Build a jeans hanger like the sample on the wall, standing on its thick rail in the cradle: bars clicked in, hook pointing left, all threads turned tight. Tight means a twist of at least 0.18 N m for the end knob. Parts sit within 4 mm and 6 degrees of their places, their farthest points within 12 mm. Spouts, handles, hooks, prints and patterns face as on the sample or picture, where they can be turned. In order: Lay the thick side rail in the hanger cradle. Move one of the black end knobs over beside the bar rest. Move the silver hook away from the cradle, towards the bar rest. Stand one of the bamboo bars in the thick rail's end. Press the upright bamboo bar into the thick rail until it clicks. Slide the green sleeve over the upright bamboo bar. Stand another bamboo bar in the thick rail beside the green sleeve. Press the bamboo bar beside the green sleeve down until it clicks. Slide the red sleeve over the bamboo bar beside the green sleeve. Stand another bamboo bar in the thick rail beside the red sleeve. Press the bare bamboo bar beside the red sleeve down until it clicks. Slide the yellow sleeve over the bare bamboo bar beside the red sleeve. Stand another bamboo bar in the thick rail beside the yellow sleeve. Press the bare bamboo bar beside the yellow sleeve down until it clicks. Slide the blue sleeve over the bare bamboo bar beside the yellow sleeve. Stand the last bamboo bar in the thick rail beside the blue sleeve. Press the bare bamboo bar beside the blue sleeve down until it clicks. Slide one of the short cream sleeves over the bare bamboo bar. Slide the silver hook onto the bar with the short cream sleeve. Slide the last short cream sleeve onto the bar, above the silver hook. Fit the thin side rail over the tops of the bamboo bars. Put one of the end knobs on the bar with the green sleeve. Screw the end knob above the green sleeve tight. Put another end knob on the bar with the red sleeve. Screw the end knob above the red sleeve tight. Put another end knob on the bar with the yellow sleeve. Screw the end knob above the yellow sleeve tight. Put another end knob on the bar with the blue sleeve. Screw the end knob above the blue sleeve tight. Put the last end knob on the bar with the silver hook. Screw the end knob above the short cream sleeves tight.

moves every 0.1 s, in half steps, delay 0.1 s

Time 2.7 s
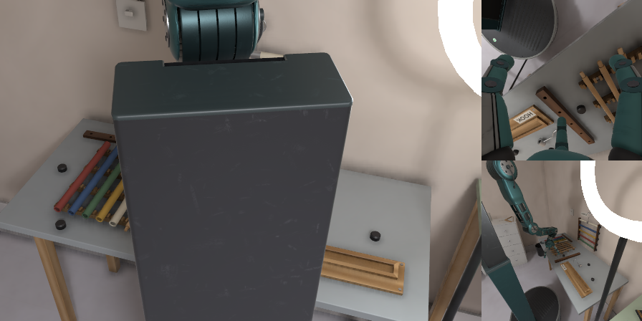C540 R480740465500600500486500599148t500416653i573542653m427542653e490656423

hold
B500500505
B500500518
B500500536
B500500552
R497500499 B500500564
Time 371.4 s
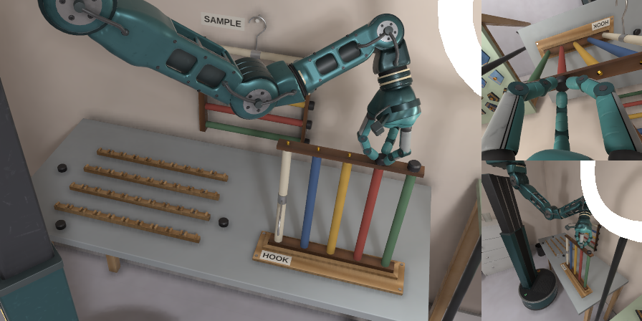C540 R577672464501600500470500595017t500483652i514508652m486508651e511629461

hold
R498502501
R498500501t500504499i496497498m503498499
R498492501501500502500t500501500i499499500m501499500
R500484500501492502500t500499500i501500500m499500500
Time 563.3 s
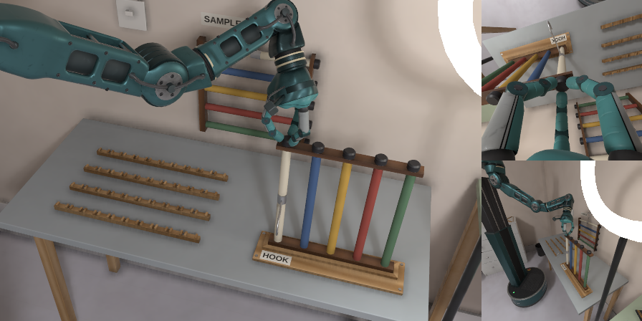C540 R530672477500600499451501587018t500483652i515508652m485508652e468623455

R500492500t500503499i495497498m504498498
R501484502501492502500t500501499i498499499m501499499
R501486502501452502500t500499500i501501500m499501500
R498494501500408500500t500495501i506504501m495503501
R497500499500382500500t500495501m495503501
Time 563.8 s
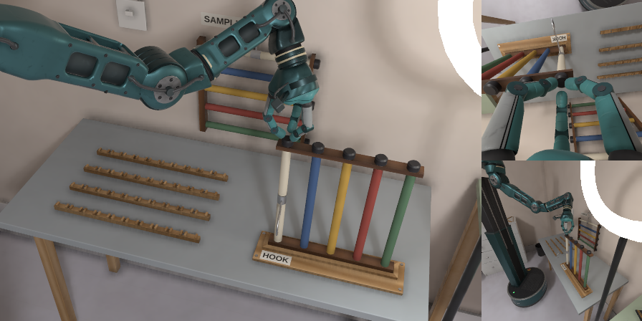C540 R530670477499600500434500575016t500483651i513508651m486508651e467625455

R499500498502376499500i504502501
R501504497502376499500m498501501
R501506497500384500500
R502506499500426500500
R502502499500470500500
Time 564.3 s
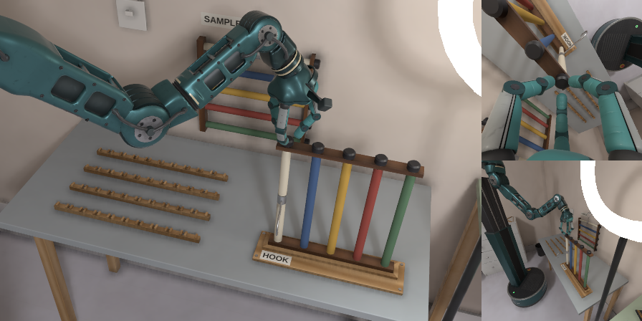C540 R530670477500600499402500481026t500479652i518510652m481511652e460638445

hold
hold
hold
hold
R499508498t500504500i496498500m505497500
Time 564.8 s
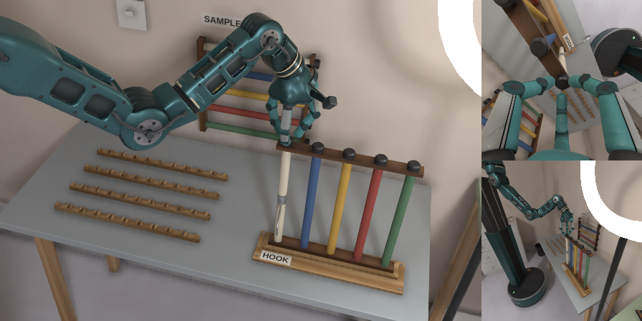C540 R530670477500600500403500475026t500479652i518510652m481511653e460639443

R500514500
Rt500504501i496497500m505497500
R500504500500510500500t500499500i499499499m501499499
R498504501500550500500t500504498i493496496m508496496
R498504501500592500500t500505497
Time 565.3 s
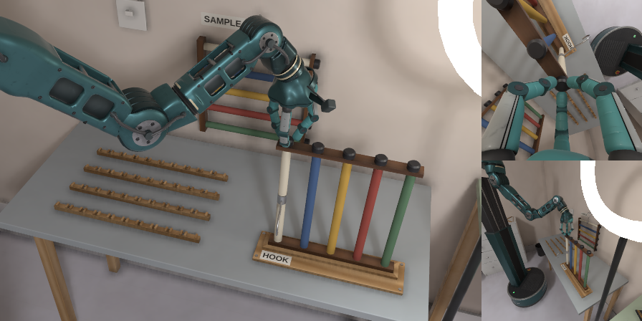C540 R530672477500600500401500488018t500482652i515509652m485508652e460639444

R501504502500618500500
R501504502500624500500m505497497
R499504503498624501500
R500502500497616499500i495497498
R500502500497576499500
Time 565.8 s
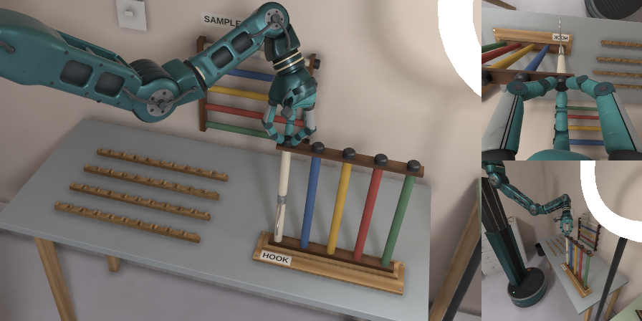C540 R530672477500600501432499573017t500483652i514508651m486508652e464630452

R500502500498532501500
hold
hold
hold
R498492501i496497498m504497498
R498482501500492500500t500501499i498499499m502499499
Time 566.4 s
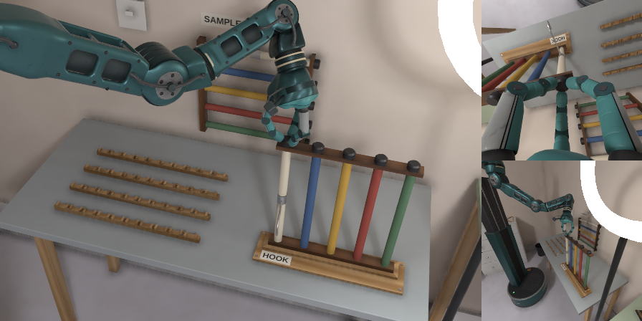C540 R530672477500600500452500588017t500483652i514508652m486508652e468623455

R499486503500450500500t500499500i501501500m499501500
R500494500500406500500t500494501i506503501m494503501
R499500498500382500500t500495502i505503502m494503502
R501498497502378499500i504502501
R501504497500376500500t500498501
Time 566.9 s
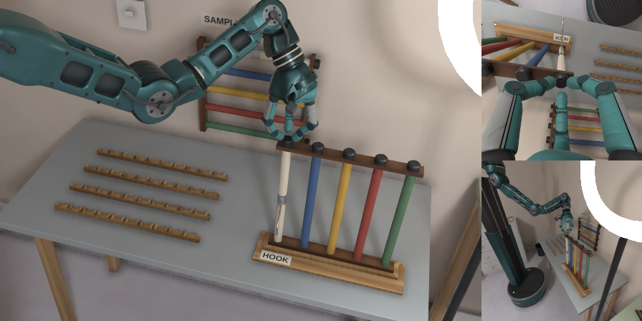C540 R530670478500600500408500540023t500480652i517510652m483510652e462635449

R501506497500384500500m499501500
R502506499500426500500
R502502499502470499500
hold
hold
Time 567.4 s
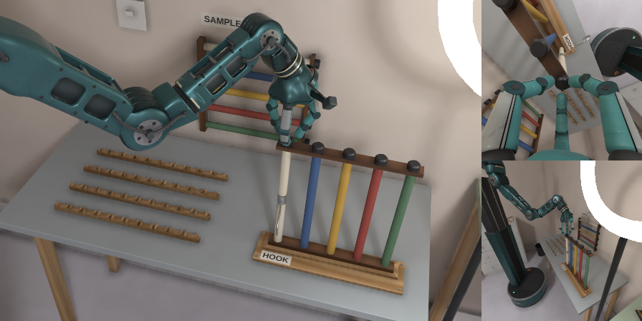C540 R530670477500600500403500475026t500478653i518510652m482511652e460639443

R500506500t500503500i498499500m502499500
R500512500t500506500i496498500m504498500
R500512500
R500504500500510500500i499499500m504498500
R500504500498550501500t500503498i497498498m504498498
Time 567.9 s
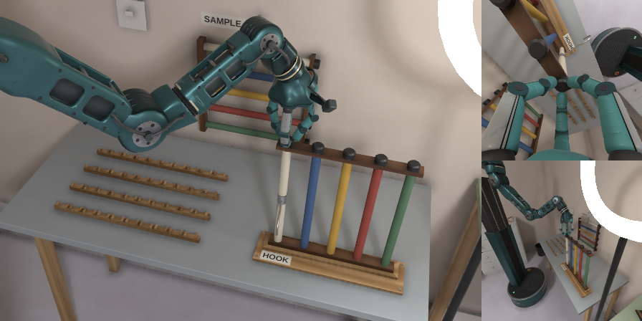C540 R530672477500600500403500476020t500483653i516509652m484509653e460639443

R498504501498592501500t500506497i493496497m507496496
R499504503500616500500
R499504503500624500500
R499504503498626501500m505497498
R500502500498618501500
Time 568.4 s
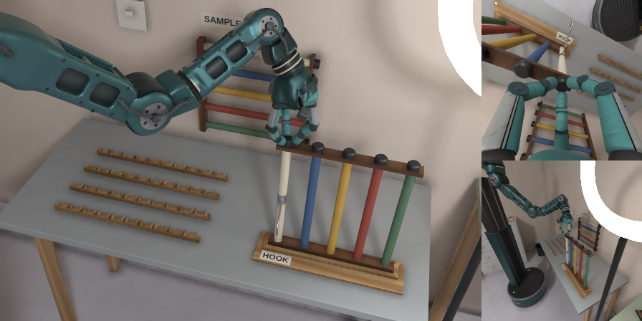C540 R530672477500600501418499557017t500483652i515509652m486508652e464630452

R499502498497576499500
R499502498497532499500
R498502501
hold
Rt500504498i496497498m504498498
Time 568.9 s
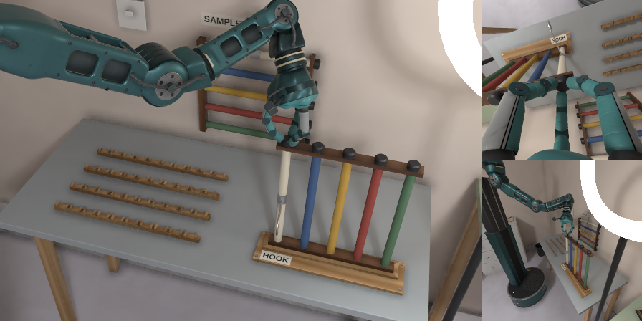C540 R530672477501600500452501588017t500484652i515509652m486508652e468623455

R501492502t500501499i499499499m501499499
R499484503501490502500t500499500i501500500m499500500
R499486503501450502500t500498500i502501500
R500494500501406502500t500494501i504502501m496502501
R499498498500382500500m496502501
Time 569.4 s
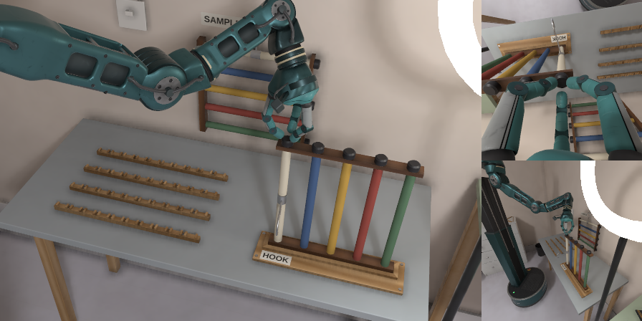C540 R530670478499600500426499567020t500482652i516509652m485509652e465629453

R498498496502378499500
R498504496502376499500
R501508497500384500500
R504506498499426498500
R503502501501470497500
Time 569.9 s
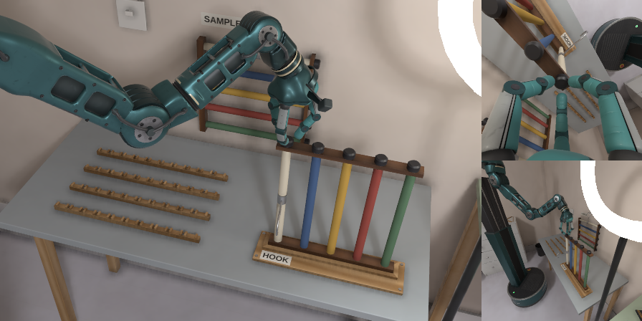C540 R530670477500600499403500478025t500479652i518510652m482510652e460639444

hold
hold
R498506501t500503500i498499500m502499500
R500512500t500505500i496498500m504498500
R500512500499502503500t500505500m504498500
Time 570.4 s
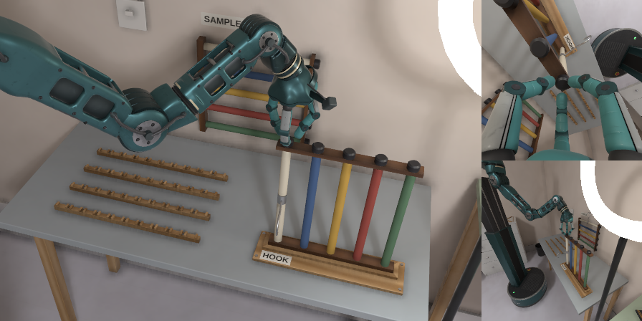C540 R530671477501600500403501475023t500480652i517510652m483510652e460639443

R500504500501510502500t500505500i501500500m504497500
R498504501500548500500t500503499i497498499m504498498
R498504501498592501500t500505497i492496496m507496496
R499504503498618501500
R499504503500624500500i493496497m506497497
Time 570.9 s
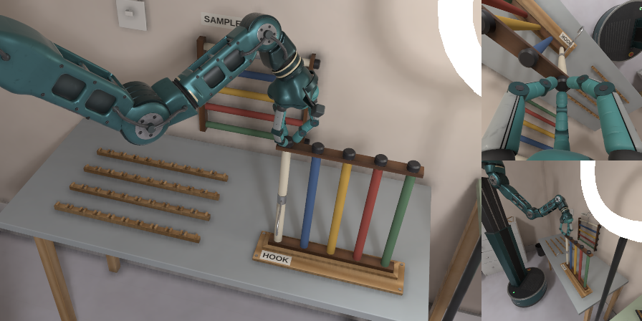C540 R530672477499600500402499517017t500483652i515509652m486508652e460637446

R499504503500626500500
R500502500498618501500
R499502498497576499500
R497502499497532499500
R498502501
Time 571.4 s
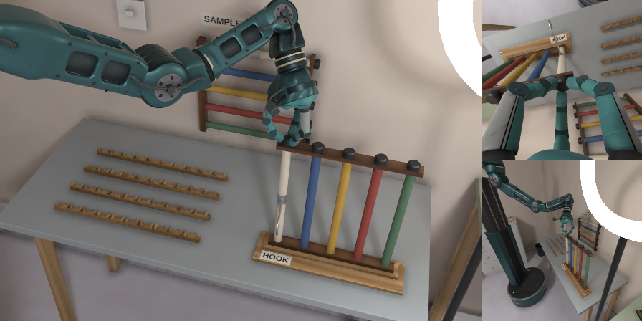C540 R530672477500600500450500587017t500484652i515509652m486508652e468624455

hold
Rt500503499i496497498m504498498
R498492501t500501499i499499499m501499499
R498484501500492500500t500499500i501500500m499500500
R501486502501452502500t500498500i502501500m498501500
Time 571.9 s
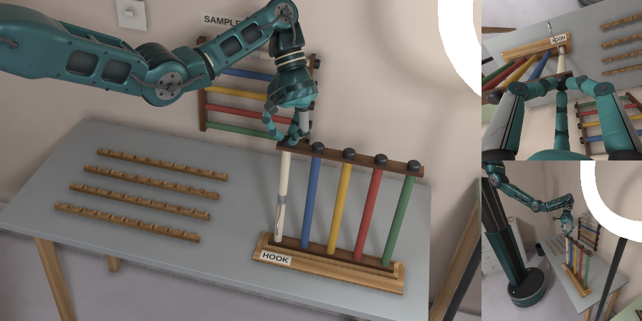C540 R530670477500600500450500586015t500484651i514508651m487508651e468624455

R500494500501408502500t500495501i504502501m495503501
R499498498500382500500
R499500498500376500500i503501501
R501504497500376500500t500499500
R501506497502384499500
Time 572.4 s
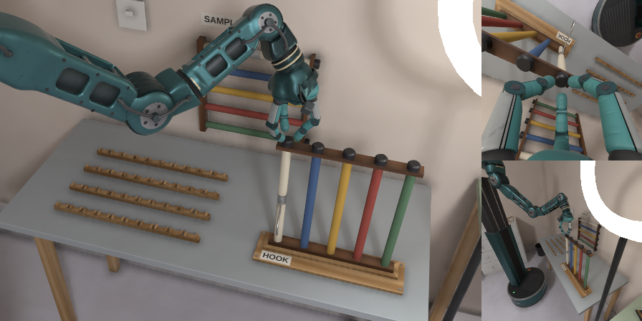C540 R530670477499600499400499508025t500479652i518510652m482511652e461636447

R502504499501426497500
R502502499501470497500
hold
hold
R498506501t500503500i498499500m502499500
